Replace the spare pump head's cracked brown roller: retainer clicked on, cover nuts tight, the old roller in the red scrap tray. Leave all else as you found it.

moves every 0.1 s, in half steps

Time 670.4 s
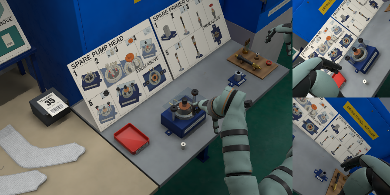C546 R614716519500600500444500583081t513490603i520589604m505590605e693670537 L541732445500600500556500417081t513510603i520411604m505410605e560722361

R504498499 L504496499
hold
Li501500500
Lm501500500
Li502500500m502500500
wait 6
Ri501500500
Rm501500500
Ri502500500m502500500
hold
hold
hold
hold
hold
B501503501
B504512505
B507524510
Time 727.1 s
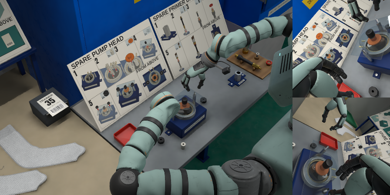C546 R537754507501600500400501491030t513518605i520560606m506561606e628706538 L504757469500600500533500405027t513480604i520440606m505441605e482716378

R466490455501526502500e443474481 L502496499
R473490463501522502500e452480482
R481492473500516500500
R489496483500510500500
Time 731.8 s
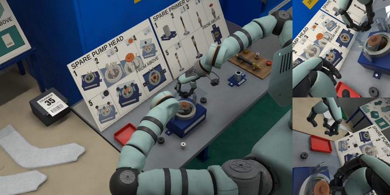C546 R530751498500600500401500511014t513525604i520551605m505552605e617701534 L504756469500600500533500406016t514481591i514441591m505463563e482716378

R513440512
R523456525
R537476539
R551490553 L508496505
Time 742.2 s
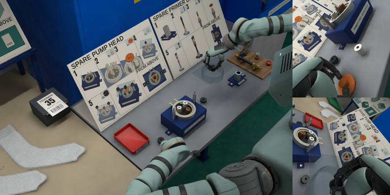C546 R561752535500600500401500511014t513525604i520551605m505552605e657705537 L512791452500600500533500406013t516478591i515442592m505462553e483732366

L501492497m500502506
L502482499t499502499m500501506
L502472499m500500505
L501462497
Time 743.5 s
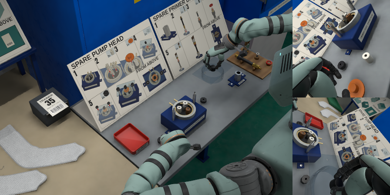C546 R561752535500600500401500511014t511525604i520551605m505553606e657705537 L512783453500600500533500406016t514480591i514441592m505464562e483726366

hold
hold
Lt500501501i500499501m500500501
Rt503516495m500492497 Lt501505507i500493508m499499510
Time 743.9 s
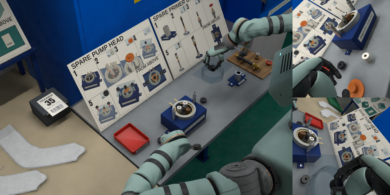C546 R561752535500600500401500511014t511525604i520551605m505553606e657705537 L512783453500600500533500406016t514481591i514440592m505464562e483726366

Lt500515513i501482513m499491527
Lt501525511i504476510m499466539
Lt499523506i506479504m501450531
Lt498516500i504489500m501462516
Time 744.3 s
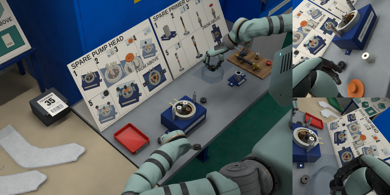C546 R561752535500600500401500511014t512525604i520551605m506553606e657705537 L512783453500600500533500406066t514504604i517415605m504435603e483726366

Li503496499m501475502
Li501499500
hold
hold
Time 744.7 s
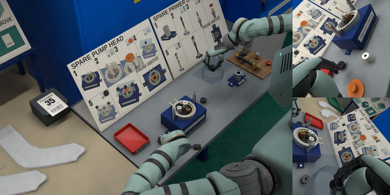C546 R561752535500600500401500511014t512525604i520551605m506553606e657705537 L512783453500600500533500406081t512511603i520411604m505411605e483726366

hold
hold
L505486509500510500500t500489501i500505501m500506500
L511472517501518502500t500484501i500511501m500512500
L516462526501526502500t500484501i500513500m500512500
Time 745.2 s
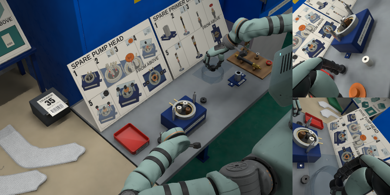C546 R561752535500600500401500511014t512525604i520551605m506553606e657705537 L513780455499600501526501403073t512502604i520417606m505416605e483725367

Rt504516495 L519456531500532500500t500487500i500511500m500512500
L519452533500536500500t500487500i500511500m500512500
L519452533500536500500t500488500i500513500m500512500
L519452533499536498500t500495500i500512500m500512500
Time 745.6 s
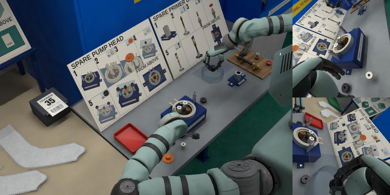C546 R561752535500600500401500511014t513525604i520551605m506552606e657705537 L517770462499600500500500400041t512486604i520432605m505432605e482720373

L522452534499536498500t500497500i500505500m500505500
L522452534502536499500t500498500i500505500m500505500
L520454535502536499500t500497500i500503500m500503500
L524466540500536500500t500499500i500502500m500501500
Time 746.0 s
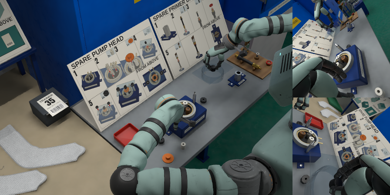C546 R561752535500600500401500511014t514525604i520551605m506552606e657705537 L521760470500600500472500404030t512482604i520440605m505439605e481718382

L526478546501536502500t501493499i500504499m500504499
L528492549500536500500t500499500i500501500m500501500
Rt501517494 L528504549500536500500t501494499i500503499m500503499
L528508549500534500500t500502500i500498500m500499500
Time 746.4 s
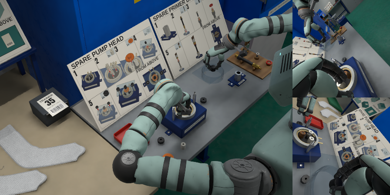C546 R561752535500600500401500511014t514525604i520551605m506552606e657705537 L526758480500600500449500414025t513479604i520442605m505441605e482721397

L528508549502534499500
L526508546503532501500m500499501
L523506538501528502500
L519506527500522500500
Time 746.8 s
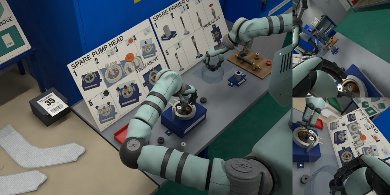C546 R561752535500600500401500511014t513525604i520551605m506552606e658705537 L533761492499600499427499432027t513480604i520441605m505441605e486725412

L511506517502514499500
L504502505
L501498497
hold
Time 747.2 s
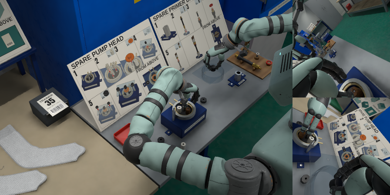C546 R561752535500600500401500511014t513525604i520551605m506552606e658705537 L534762495500600500423500437027t513480604i520441605m505441605e488727415

hold
hold
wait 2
L499496496
hold
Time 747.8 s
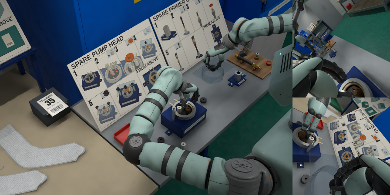C546 R561752535500600500401500511014t513525604i520551605m506552606e658705537 L534762495500600500423500437027t513480604i520441605m505441605e488727415

hold
hold
L499508496500502500500
L499518496
L499522496
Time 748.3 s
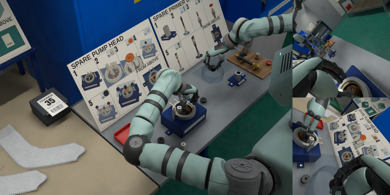C546 R561752535500600500401500511014t513525604i520551605m506552606e658705537 L534764495500600500422500437027t513480604i520441605m505441605e488728414

L499522496t500498501i500501501m500503500
L501520497t500496501i500504501m500505500
Rt501516495 L501516497t500496500m500505500
L501510497t500494500i500507500m500505500
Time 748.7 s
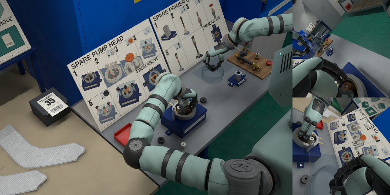C546 R561752535500600500401500511014t513525604i520551605m506552606e658705537 L533769495500600500422500437021t513478605i520444606m505445605e488731414

L501504497t500495500i500507500m500505500
Lt500495500i500507500m500505500
Lt500499500i500507500m500501500
Lt500495499i500503499m500502499
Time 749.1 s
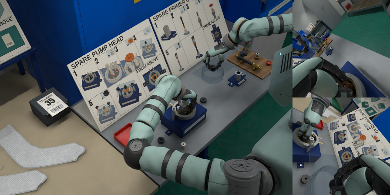C546 R561752535500600500401500511014t513525604i520551605m506552606e658705537 L533770495500600500422500437013t513475605i520450607m505449606e488732414

Lt501489496i499505497m500505497
L501496497t501486495i499505497
L501484497t501487496
L499468496i498507498m500506498
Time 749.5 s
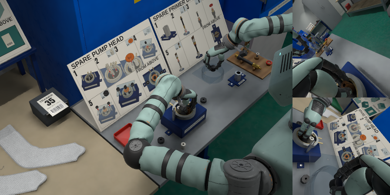C546 R561752535500600500401500511014t513525604i520551605m506552606e658705537 L533770495500600500422500437011t513473604i521450605m505449605e488731414

L496452495500496500500
L488442492500494500500t501487496
L469442486500490500500i499508497
L450450481500488500500
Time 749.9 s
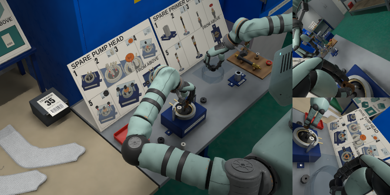C546 R561752535500600500401500511014t513525604i520551605m506552606e658705537 L530758493500600500425500434010t513473604i520450606m505449605e487724412

L434462474500486500500m499507497
L425476471500484500500t501486495
L422500470500484500500t501485495
L425522471500484500500m500507497
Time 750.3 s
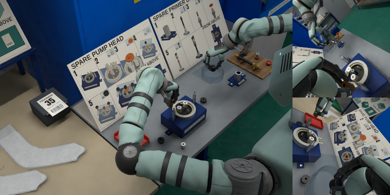C546 R561752535500600500401500511014t513525604i520551605m506552606e658705537 L514754488500600500434500425010t513473604i521451605m505450605e483722401

L425538471500484500500i498508497
L423548472500484500500
L423550472501484502500t502484495
L427548473499484503500i498509497
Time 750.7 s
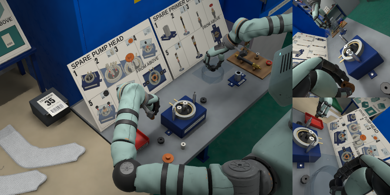C546 R561752535500600500401500511014t513525604i520551605m506552606e658705537 L496764482500600501443501418010t513473604i521451605m505450605e482728391

L434542474498484501500m500508497
L442538477500486500500t502483494
L452532482501490502500
L460526485501492502500
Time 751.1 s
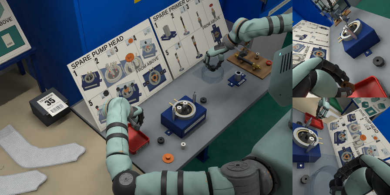C546 R561752535500600500401500511014t513525604i520551605m506552606e658705537 L483773477500600500452500412010t513473604i521451606m506450605e482732386

L470518488500492500500
L482510492500494500500
L492502495
hold
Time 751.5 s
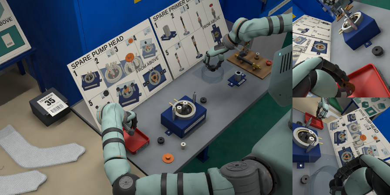C546 R561752535500600500401500511014t513525604i520551605m506552606e658705537 L478777476500600500456500410010t513473604i521451606m506450606e482733385

hold
hold
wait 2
L504498500
hold
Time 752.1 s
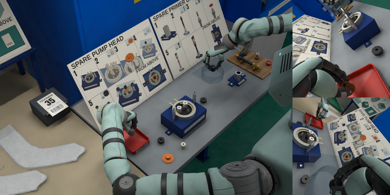C546 R561752535500600500401500511014t513525604i520551605m506552606e658705537 L478777476500600500456500410010t513473604i521451606m506450606e482734385

hold
hold
L501506497
L501516497501498502500
L501522497
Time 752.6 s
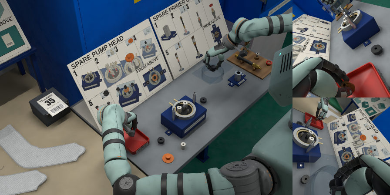C546 R561752535500600500401500511014t513525604i520551605m506552606e658705537 L478779476500600500456500410010t513473604i521451606m506450606e482735385

L502524499
L502522499
L501516497t501487496i498507498m499506497
L501508497t500496499i499502499m500502499
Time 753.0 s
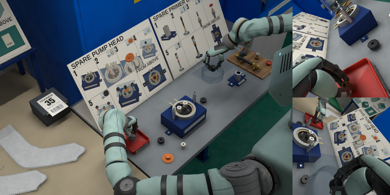C546 R561752535500600500401500511014t513525604i520551605m506552606e658705537 L478784476500600500457500410010t513473604i521451606m505450606e482737385

L501504497t500501500i500499500m500499500
Lt500501500i500499500
L502496499t500501500i500498500m500498500
Lt500502500i500498500m500498500
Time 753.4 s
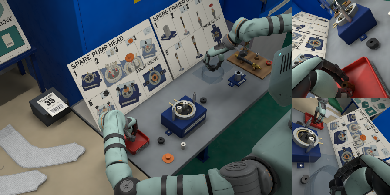C546 R561752535500600500401500511014t513525604i520551605m506552606e658705537 L478785476499600500457500410014t513475605i521449606m505448606e482738385

Lt500505500i500493500m500494500
Lt500507500i500492500m500493500
Lt500504500i499494500
Lm500498500
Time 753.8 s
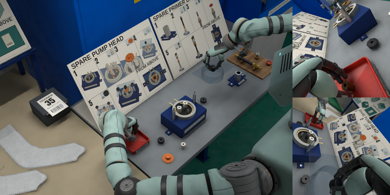C546 R561752535500600500401500511014t513525604i520551605m506552606e658705537 L478785476499600500457500410027t513480605i521441606m505441606e482738385

L501494497
L501482497e497486503
L506470498500502500500
L519466495500506500500
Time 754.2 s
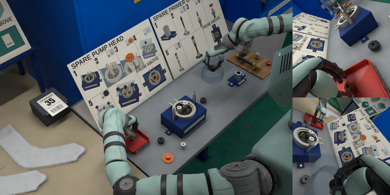C546 R561752535500600500401500511014t513525604i520551605m506552606e658705537 L478782476499600500456500410027t513481605i520440606m505441606e482735385

L537466490500512500500
L557476486500516500500
L573486483500518500500
L586490479499520498500
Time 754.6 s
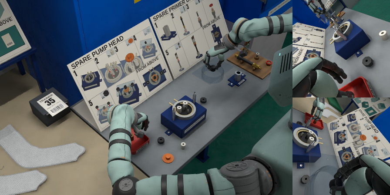C546 R561752535500600500401500511014t513525604i520551605m506552606e658705537 L490777473499600501446500416027t513481605i520440606m505441606e482733382

L595490478499522498500
L596490478497524499500
L596490476497524499500
L586492479499520498500
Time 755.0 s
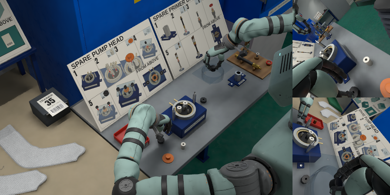C546 R561752535500600500401500511014t513525604i520551605m506552606e658705537 L510775469499600500433499426027t513481605i520440606m505441606e481732381

L576494481499518498500
L563498484499516498500
L549504488499512498500
L535510491500510500500
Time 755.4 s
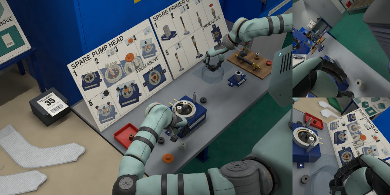C546 R561752535500600500401500511014t513525604i520551605m506552606e657705537 L524776466499600500424499434027t513481605i520440606m505441606e482733383

L523510493500506500500
L511504496
hold
hold
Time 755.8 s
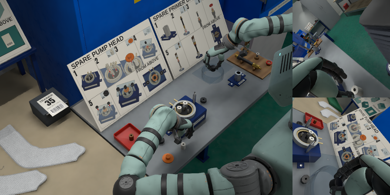C546 R561752535500600500401500511014t513525604i520551605m506552606e657705537 L527777465499600500423499436027t513481605i520440606m505441606e482734384

Rt500516495i498491497m500492496 L502508499501502497500
L501520497
L501524497
L501526497t500496500i500505500m500504500
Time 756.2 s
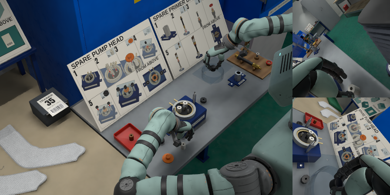C546 R561752535500600500401500511015t512525604i520551605m506552606e657705537 L527781465500600500422500437027t513481605i520440606m505441606e482737384

L501522497t500494500i500507500m500506500
L501516497t500494500i500507500m500506500
L502510499t500495500i500507500m500506500
L502506499t500495500i500507500m500506500
